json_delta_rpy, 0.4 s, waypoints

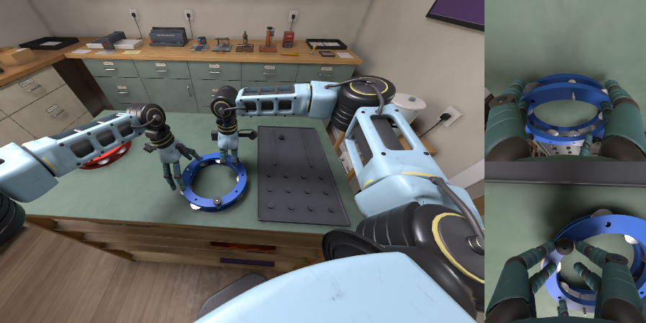R 496 -172 56, 0 0 -100, -88 47 0, 28, tips 18 -22 131, 19 22 131, -19 21 131, -19 -22 131. L 517 -13 47, -13 -17 -98, 79 -61 0, 112, tips 19 66 131, 19 -66 131, -19 -66 131, -19 66 131. Base. Head -26 49. Camera 120 -35 498, 59 -29 -76, -44 -90 0

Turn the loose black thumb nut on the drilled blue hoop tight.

{"right": {"position": {"x": -18.8, "y": -1.9, "z": -2.0}, "rotation": {"roll": 0.1, "pitch": 0.0, "yaw": 65.0}, "index": {"index_x": 0.0, "index_y": 0.5, "index_z": 0.0}, "middle": {"middle_x": 0.0, "middle_y": 0.6, "middle_z": 0.1}, "ring": {"ring_x": 0.0, "ring_y": 1.1, "ring_z": -1.1}}, "left": {"position": {"x": 0.3, "y": 0.1, "z": -10.4}, "rotation": {"roll": 0.8, "pitch": -0.4, "yaw": 0.2}, "middle": {"middle_x": 0.0, "middle_y": 16.7, "middle_z": 5.0}, "ring": {"ring_x": 0.0, "ring_y": -13.9, "ring_z": 4.0}}, "base": {"forward": 0.1, "left": 0.3, "turn_left": 0.0}}
